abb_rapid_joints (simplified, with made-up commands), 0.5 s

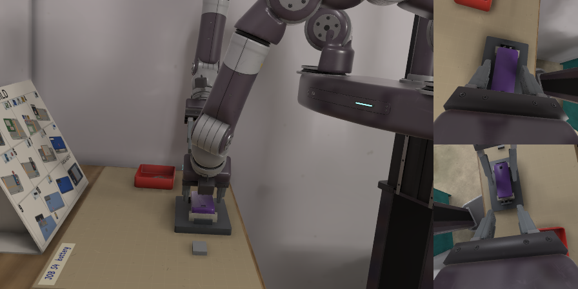R joints 42 31 44 100 62 38 7, 331 -265 142, 19 56 -81, 94 -33 0, 48. L joints -28 60 34 67 79 43 27, 371 -148 66, -23 -63 -74, -94 34 1, 63. Torso joints 845. Base. Camera 761 760 391, -41 -89 -21, -91 40 8
T_ROB_R: MoveAbsJ [41.6,31.0,44.3,100.1,62.3,38.2,6.7], v10, fine, tool0;
T_ROB_R: g_MoveTo 47.7;
T_ROB_L: MoveAbsJ [-28.4,60.2,34.5,67.4,78.6,42.6,27.2], v10, fine, tool0;
T_ROB_L: g_MoveTo 62.5;
Set_torso [844.6];
Set_base [0.0,0.0,0.0];

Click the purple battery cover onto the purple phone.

T_ROB_R: MoveAbsJ [41.5,31.1,44.4,99.9,62.4,38.2,6.7], v10, fine, tool0;
T_ROB_L: MoveAbsJ [-26.3,51.4,35.8,74.3,77.5,42.8,27.8], v100, fine, tool0;
Set_base [-0.2,0.0,0.0];
